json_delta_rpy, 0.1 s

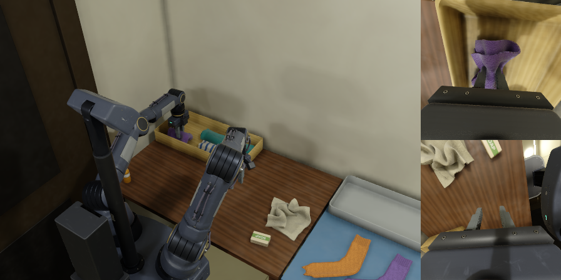R 415 -166 182, -5 0 -100, -96 27 5, 39. L 683 333 42, 0 0 -100, 100 0 0, 20. Base. Camera -607 -828 1376, 62 47 -63, 57 -82 -5

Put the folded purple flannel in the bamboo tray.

{"left": {"position": {"x": 0.2, "y": 0.3, "z": 2.8}, "grip": 0.15}}
